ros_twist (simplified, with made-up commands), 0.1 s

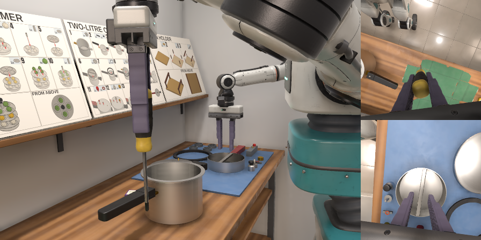R 345 -448 96, 0 0 -100, 98 -21 0, 36. L 381 330 328, 0 0 -100, -26 97 0, 29. Base. Camera 194 789 412, 26 -95 -16, -97 -26 -3

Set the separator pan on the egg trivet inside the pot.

right_twist: {linear: {x: 0.000, y: -0.002, z: -0.075}, angular: {x: 0.00, y: 0.00, z: 0.00}}
right_gripper: {position: 0.036}
left_twist: {linear: {x: 0.000, y: 0.000, z: 0.000}, angular: {x: 0.00, y: 0.00, z: 0.00}}
left_gripper: {position: 0.000}
cmd_vel: {linear: {x: 0.000, y: 0.000}, angular: {z: 0.00}}
